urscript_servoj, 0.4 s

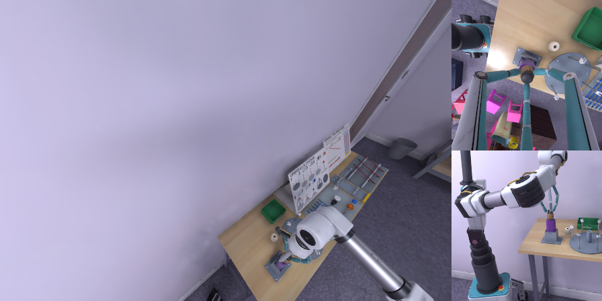R joints 118 40 -89 106 -73 99 -85, 477 -90 196, -1 0 -100, 88 -47 0, 33, tips 0 -23 199, 20 13 199, -20 11 199. Torso joints 222. Base. Camera 195 39 969, 61 40 -68, 55 -84 -1
servoj([2.0599, 0.6915, -1.5555, 1.8414, -1.2724, 1.7206, -1.4795])
rq_move(206)
set_thumb([0.000, -0.023, 0.199])
set_index([0.020, 0.013, 0.199])
set_middle([-0.020, 0.011, 0.199])
set_torso([0.222])
set_base([0.000, 0.000, 0.0000])

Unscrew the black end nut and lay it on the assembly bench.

servoj([2.1408, 0.6994, -1.6435, 1.8448, -1.2249, 1.6671, -0.5576])
rq_move(203)
set_index([0.021, 0.012, 0.199])
set_middle([-0.021, 0.012, 0.200])
set_torso([0.218])
set_base([0.000, 0.000, 0.0001])
